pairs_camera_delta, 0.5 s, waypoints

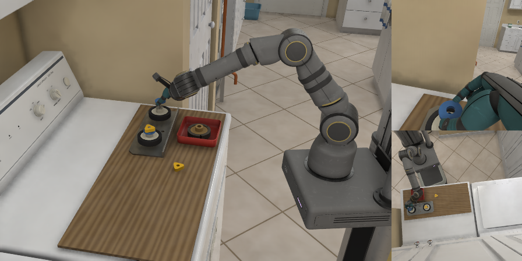R -114 -101 1433, -62 50 61, 35 -51 78, 18, tips 13 19 105, 12 60 105, 5 38 54. Camera 782, 2 -84 -54

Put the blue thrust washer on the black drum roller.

position x=-3 y=+19 z=+13 rotation rx=+0.1 ry=-0.2 rz=+0.1 grip=-15 thumb thumb_x=+0 thumb_y=+7 thumb_z=-1 index index_x=+1 index_y=-7 index_z=-1 middle middle_x=+0 middle_y=+0 middle_z=+1
